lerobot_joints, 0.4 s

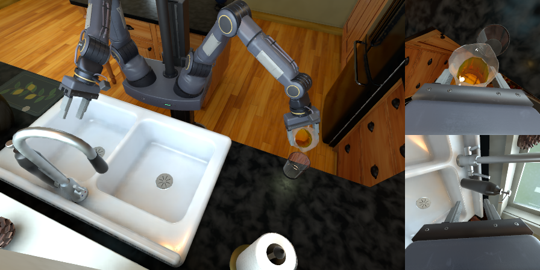R joints -64 33 -43 89 -41 45 150, 577 -83 246, 70 -25 -67, 67 -11 74, 53. L joints 25 20 -42 79 6 39 135, 345 709 122, 23 42 -88, 38 -87 -32, 79. Torso joints 518. Camera 908 455 779, -57 -15 -81, -28 96 2
{"right_j1.pos": -63.5, "right_j2.pos": 32.6, "right_j3.pos": -43.0, "right_j4.pos": 88.6, "right_j5.pos": -41.4, "right_j6.pos": 45.1, "right_j7.pos": 149.8, "right_grip.pos": 48, "left_j1.pos": 24.5, "left_j2.pos": 19.6, "left_j3.pos": -41.8, "left_j4.pos": 79.3, "left_j5.pos": 5.9, "left_j6.pos": 39.0, "left_j7.pos": 135.1, "left_grip.pos": 72, "t1.pos": 517.8}

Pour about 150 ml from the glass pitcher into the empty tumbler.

{"right_j1.pos": -63.5, "right_j2.pos": 32.6, "right_j3.pos": -43.0, "right_j4.pos": 88.6, "right_j5.pos": -41.4, "right_j6.pos": 45.0, "right_j7.pos": 149.8, "right_grip.pos": 48, "left_j1.pos": 22.5, "left_j2.pos": 21.1, "left_j3.pos": -43.6, "left_j4.pos": 77.4, "left_j5.pos": 3.2, "left_j6.pos": 41.4, "left_j7.pos": 137.4, "left_grip.pos": 63, "t1.pos": 518.0}
